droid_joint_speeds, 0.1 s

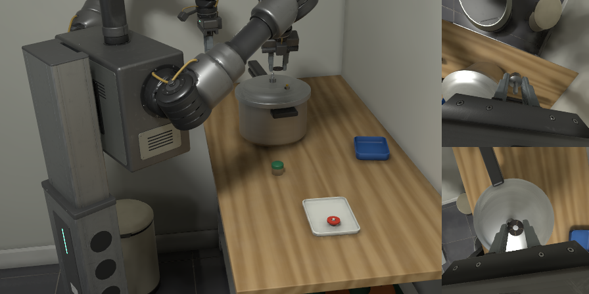R joints 119 2 -114 79 -53 25 -62, 607 26 1059, 18 28 -94, 84 -54 0, 32. L joints 132 29 -119 110 -72 32 143, 490 233 1084, 0 -1 -100, 40 92 -1, 25. Torso joints 698. Base. Camera -587 -1302 1702, 52 72 -46, 80 -60 -4

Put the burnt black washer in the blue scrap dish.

[0.00, 0.23, -0.18, -0.22, -0.13, 0.21, -0.17, 0.74, 0.00, 0.02, 0.00, 0.01, 0.00, 0.00, -0.01, 1.00, 0.000, 0.000, 0.000, 0.00]
